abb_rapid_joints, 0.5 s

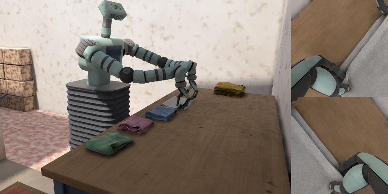R joints 69 14 -31 52 71 -105 58, 614 -68 827, -42 -3 -91, 90 14 -42, 12, tips 13 26 105, 18 50 106, 3 50 106. L joints 67 33 -45 63 90 -95 58, 606 146 828, -43 -7 -90, -90 15 42, 13, tips 13 -26 105, 18 -53 106, 3 -50 106. Torso joints 219. Base. Camera 1004 -1350 1214, -42 87 -25, 90 44 1
T_ROB_R: MoveAbsJ [69.5,14.0,-30.9,51.7,70.7,-104.6,58.3], vmax, fine, tool0;
T_ROB_R: g_MoveTo 12.1;
T_ROB_R: Set_thumb [12.9,25.6,104.8];
T_ROB_R: Set_index [17.9,50.3,106.3];
T_ROB_R: Set_middle [2.8,50.3,105.6];
T_ROB_L: MoveAbsJ [67.2,33.1,-45.1,63.0,89.9,-95.0,57.7], vmax, fine, tool0;
T_ROB_L: g_MoveTo 12.6;
T_ROB_L: Set_thumb [12.8,-26.4,104.9];
T_ROB_L: Set_index [17.8,-52.9,106.1];
T_ROB_L: Set_middle [3.3,-50.4,106.1];
Set_torso [218.7];
Set_base [0.0,0.0,0.0];

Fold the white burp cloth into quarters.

T_ROB_R: g_MoveTo 31.8;
T_ROB_R: Set_thumb [12.9,17.0,104.8];
T_ROB_R: Set_index [17.5,61.7,105.3];
T_ROB_R: Set_middle [3.8,61.1,105.2];
T_ROB_L: g_MoveTo 31.6;
T_ROB_L: Set_thumb [12.9,-17.2,104.9];
T_ROB_L: Set_index [17.8,-61.8,105.4];
T_ROB_L: Set_middle [3.3,-61.6,105.1];
Set_base [0.0,0.3,0.0];
